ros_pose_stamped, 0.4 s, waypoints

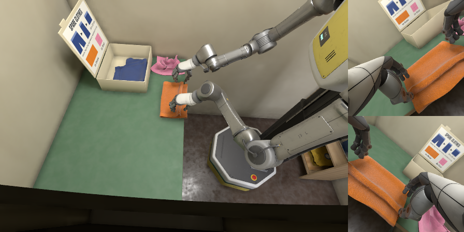R 629 -108 853, 9 3 -100, 95 28 9, 42, tips 14 22 134, 25 80 135, 6 80 135, -11 80 131. L 589 94 855, 10 1 -100, -99 -12 -10, 41, tips 14 -22 135, 25 -79 135, 7 -80 135, -11 -81 131. Base. Camera 520 609 1654, 10 -49 -87, -97 -25 3
right_pose: {position: {x: 0.6285, y: -0.1077, z: 0.8530}, orientation: {x: 0.598, y: 0.800, z: 0.038, w: 0.029}}
right_gripper: {position: 0.0419}
right_thumb: {thumb_x: 0.0138, thumb_y: 0.0218, thumb_z: 0.1342}
right_index: {index_x: 0.0253, index_y: 0.0798, index_z: 0.1350}
right_middle: {middle_x: 0.0064, middle_y: 0.0799, middle_z: 0.1355}
right_ring: {ring_x: -0.0114, ring_y: 0.0800, ring_z: 0.1312}
left_pose: {position: {x: 0.5890, y: 0.0944, z: 0.8547}, orientation: {x: -0.748, y: 0.662, z: -0.031, w: 0.037}}
left_gripper: {position: 0.0414}
left_thumb: {thumb_x: 0.0138, thumb_y: -0.0220, thumb_z: 0.1345}
left_index: {index_x: 0.0251, index_y: -0.0793, index_z: 0.1355}
left_middle: {middle_x: 0.0065, middle_y: -0.0799, middle_z: 0.1349}
left_ring: {ring_x: -0.0111, ring_y: -0.0805, ring_z: 0.1314}
base: {forward: 0.0000, left: 0.0000, turn_left: 0.000}

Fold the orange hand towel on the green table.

right_pose: {position: {x: 0.6455, y: -0.0895, z: 0.8503}, orientation: {x: 0.562, y: 0.827, z: 0.025, w: 0.020}}
right_gripper: {position: 0.0416}
right_thumb: {thumb_x: 0.0137, thumb_y: 0.0222, thumb_z: 0.1341}
right_index: {index_x: 0.0252, index_y: 0.0794, index_z: 0.1354}
right_middle: {middle_x: 0.0064, middle_y: 0.0792, middle_z: 0.1356}
right_ring: {ring_x: -0.0114, ring_y: 0.0796, ring_z: 0.1312}
left_pose: {position: {x: 0.6116, y: 0.0862, z: 0.8510}, orientation: {x: -0.717, y: 0.697, z: -0.022, w: 0.023}}
left_gripper: {position: 0.0418}
left_thumb: {thumb_x: 0.0135, thumb_y: -0.0221, thumb_z: 0.1345}
left_index: {index_x: 0.0254, index_y: -0.0796, index_z: 0.1355}
left_middle: {middle_x: 0.0065, middle_y: -0.0798, middle_z: 0.1349}
left_ring: {ring_x: -0.0111, ring_y: -0.0806, ring_z: 0.1314}
